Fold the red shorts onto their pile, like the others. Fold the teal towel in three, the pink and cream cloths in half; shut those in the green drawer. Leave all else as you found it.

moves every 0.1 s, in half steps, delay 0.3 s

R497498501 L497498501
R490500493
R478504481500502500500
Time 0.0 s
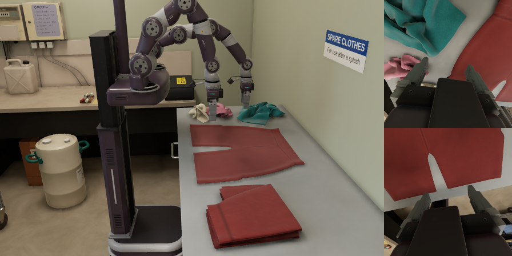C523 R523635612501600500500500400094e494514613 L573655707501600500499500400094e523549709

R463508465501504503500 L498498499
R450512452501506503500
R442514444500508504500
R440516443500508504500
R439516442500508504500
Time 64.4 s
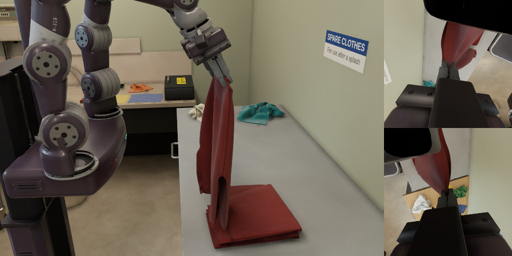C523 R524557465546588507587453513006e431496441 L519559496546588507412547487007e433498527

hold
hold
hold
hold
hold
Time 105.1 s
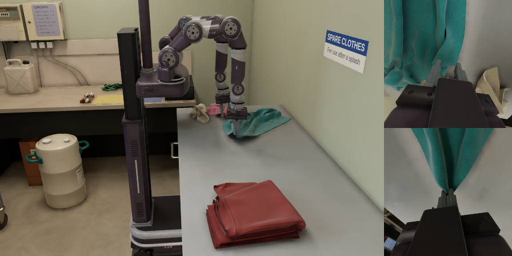C523 R553668637500600500599500490005e542541637 L549671707517598498402517513035e532545712

Le377536550
hold
hold
L494506499499500497497
L488508501498500495500
L485514504499502493500
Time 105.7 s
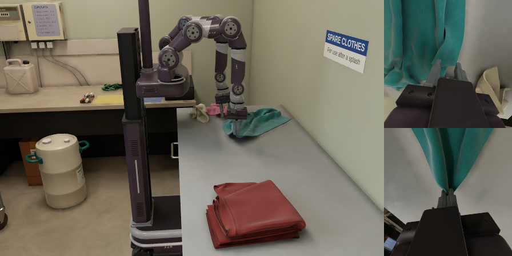C523 R553668637500600500599500490005e542541637 L548671707517599498402517514035e532545711

L485518504499502493500
L488522503499502493500
L493522501
L495524502499500497500
L497524501499500497500
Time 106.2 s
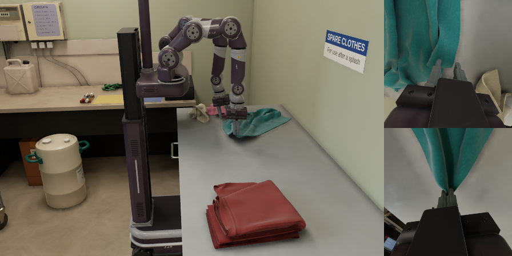C523 R553668637500600500599500490005e542541637 L546676708523597497404523515032e532550710

L497520501
L499514502
L497508501
hold
hold
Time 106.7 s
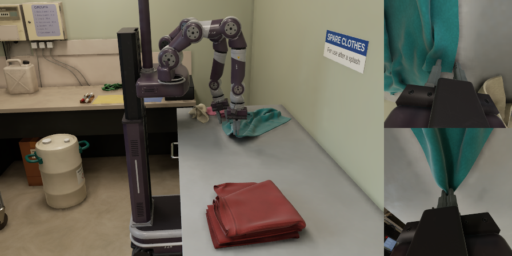C523 R553668637500600500599500490005e542541638 L545681708524597496404524515032e533556709

L499504502500500500496
hold
L499504502500500500496
L499504502
L499504502500500500496
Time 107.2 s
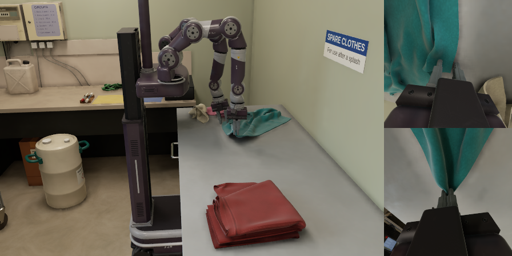C523 R553668637500600500599500490005e542542638 L545681708524597496404524515028e533556709

hold
L499502502500500500496
hold
L499502502500500500496
hold
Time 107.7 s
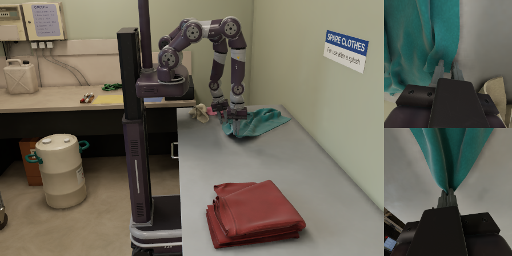C523 R553668637500600500599500490005e542542638 L545682708524597496404524515019e533557709

L499502502500500500496
hold
L500500500500500500497
hold
L499500502500500500497
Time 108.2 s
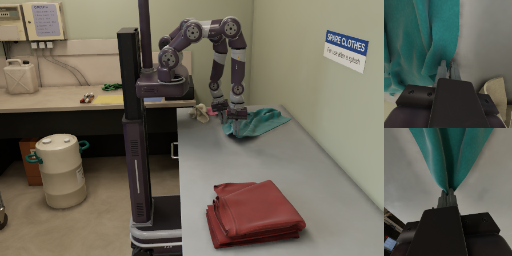C523 R553668637500600500599500490005e542541638 L545682708524597496404524515012e533557709

hold
L497500501500500500497
hold
hold
hold
